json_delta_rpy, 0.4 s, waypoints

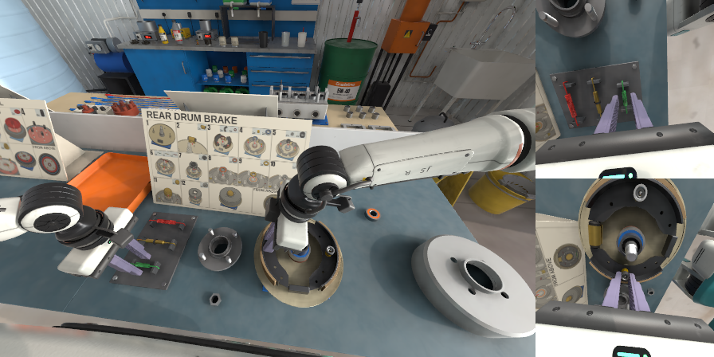R 334 24 109, 0 27 -96, -100 -1 0, 17. L 269 358 44, 0 0 -100, -100 0 0, 28. Base. Head 6 47. Camera 150 9 537, 68 7 -73, 11 -99 0

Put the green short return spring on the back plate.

{"right": {"position": {"x": 0.0, "y": -0.1, "z": 2.0}, "grip": 0.00}, "left": {"position": {"x": 0.2, "y": -0.2, "z": -5.9}, "rotation": {"roll": 0.0, "pitch": -0.1, "yaw": 0.1}}, "base": {"forward": -0.2, "left": 0.0, "turn_left": 0.0}}
